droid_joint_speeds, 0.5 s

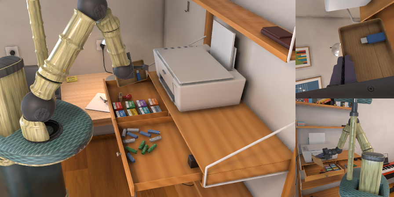R joints -59 30 14 132 -53 -55 87, 78 527 1181, -45 84 -30, 34 -15 -93, 3. Torso joints 802. Camera 885 -619 1798, -45 74 -50, 85 52 0

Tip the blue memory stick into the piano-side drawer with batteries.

[0.44, -0.11, -0.19, 0.24, -0.40, -0.23, 0.01, 1.00, 0.000]
